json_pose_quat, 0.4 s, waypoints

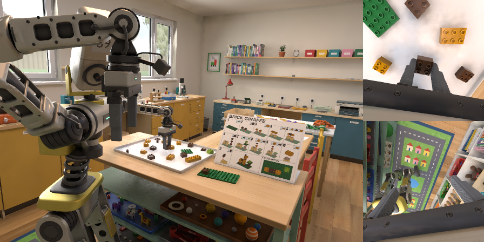R 278 -373 383, 0 0 -100, 0 -100 0, 110. L 281 507 57, 1 0 -100, -54 -84 -1, 31. Base. Camera 423 -883 514, -4 98 -21, 100 5 4
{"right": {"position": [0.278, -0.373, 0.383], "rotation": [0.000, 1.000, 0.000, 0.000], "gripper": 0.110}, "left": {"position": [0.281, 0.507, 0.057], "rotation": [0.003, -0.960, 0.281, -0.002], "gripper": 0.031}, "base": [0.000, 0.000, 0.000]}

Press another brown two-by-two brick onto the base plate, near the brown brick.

{"right": {"position": [0.279, -0.373, 0.383]}, "left": {"position": [0.395, 0.395, 0.077], "rotation": [0.002, -0.969, 0.249, -0.001], "gripper": 0.000}}
